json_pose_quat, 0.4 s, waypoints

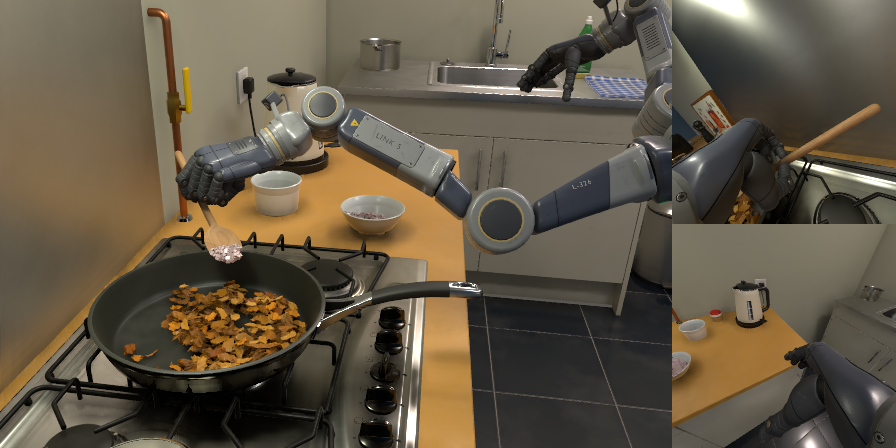R 531 -18 241, 6 52 -85, 100 -6 3, 96, tips 15 -12 123, 21 106 124, 4 106 125, -13 107 122, -28 104 102. L 557 763 153, 28 39 -87, -2 -91 -41, 0, tips 17 -35 106, 19 -54 109, 6 -45 63, -11 -43 56, -22 -42 51. Camera -284 1121 529, 73 -54 -41, -59 -81 1
{"right": {"position": [0.531, -0.018, 0.241], "rotation": [0.174, -0.697, -0.664, -0.207], "gripper": 0.096, "thumb": [0.015, -0.012, 0.123], "index": [0.021, 0.106, 0.124], "middle": [0.004, 0.106, 0.125], "ring": [-0.013, 0.107, 0.122], "little": [-0.028, 0.104, 0.102]}, "left": {"position": [0.557, 0.763, 0.153], "rotation": [0.208, -0.967, 0.038, -0.139], "gripper": 0.000, "thumb": [0.017, -0.035, 0.106], "index": [0.019, -0.054, 0.109], "middle": [0.006, -0.045, 0.063], "ring": [-0.011, -0.043, 0.056], "little": [-0.022, -0.042, 0.051]}}

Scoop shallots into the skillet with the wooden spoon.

{"right": {"position": [0.531, -0.018, 0.240]}, "left": {"position": [0.536, 0.789, 0.181], "rotation": [0.200, -0.942, -0.025, -0.268], "thumb": [0.019, -0.054, 0.095], "index": [0.024, -0.033, 0.092], "little": [-0.021, -0.041, 0.052]}}
